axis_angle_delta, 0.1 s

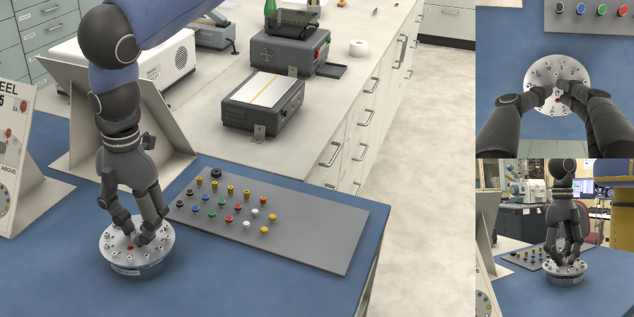R 881 87 69, 0 0 -100, -99 15 0, 8, tips 0 -15 175, 15 11 177, -15 19 178. Base. Camera 490 667 659, 27 -79 -55, -95 -32 0

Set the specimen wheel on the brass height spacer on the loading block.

position: 0.0 0.0 0.3; gripper: 0.0; thumb: 0.0 2.0 -0.9; index: 0.0 -1.0 -0.4; middle: 0.0 -2.4 -1.0
base: 0.0 0.0 0.0
